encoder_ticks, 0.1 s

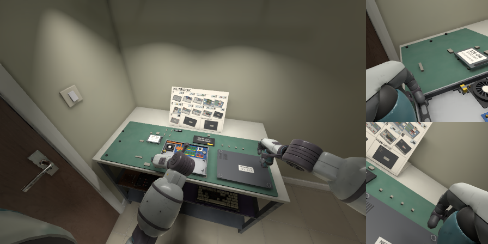R joints 60 67 -69 124 31 -63 66, 597 -280 142, 7 0 -100, 100 1 7, 16, tips 24 33 133, 26 84 136, 9 54 93. L joints 9 3 -18 118 -43 -107 98, 517 215 29, 32 4 -94, 1 -100 -4, 31, tips 24 -23 137, 24 -93 139, 9 -56 80. Torso joints 554. Base. Head 13 41. Camera 131 19 722, 74 17 -65, 22 -98 0
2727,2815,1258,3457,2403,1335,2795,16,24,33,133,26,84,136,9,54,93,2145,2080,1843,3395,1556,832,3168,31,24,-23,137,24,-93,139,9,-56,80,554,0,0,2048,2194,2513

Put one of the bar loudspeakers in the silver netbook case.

2727,2815,1258,3457,2403,1335,2795,16,24,33,133,26,84,136,9,54,93,2143,2079,1843,3392,1556,836,3171,16,24,-31,135,24,-85,137,9,-55,80,554,0,0,2048,2193,2514
